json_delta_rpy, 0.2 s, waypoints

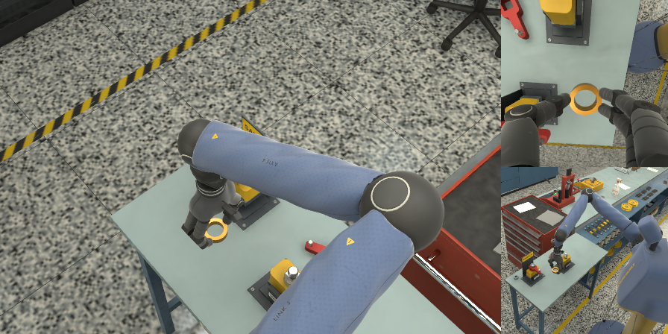R 692 -55 156, 1 0 -100, -91 42 -1, 47, tips 0 -35 176, 15 34 178, -15 35 178. Camera 50 -434 1496, 51 23 -83, 40 -91 0

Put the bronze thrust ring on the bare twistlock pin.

{"arm": {"position": {"x": -7.5, "y": -51.0, "z": 12.7}, "rotation": {"roll": -0.4, "pitch": 0.4, "yaw": 0.0}, "grip": 0.21, "thumb": {"thumb_x": 0.0, "thumb_y": 21.2, "thumb_z": -6.3}, "index": {"index_x": 0.0, "index_y": -16.7, "index_z": -4.0}, "middle": {"middle_x": 0.0, "middle_y": -17.7, "middle_z": -4.1}}}
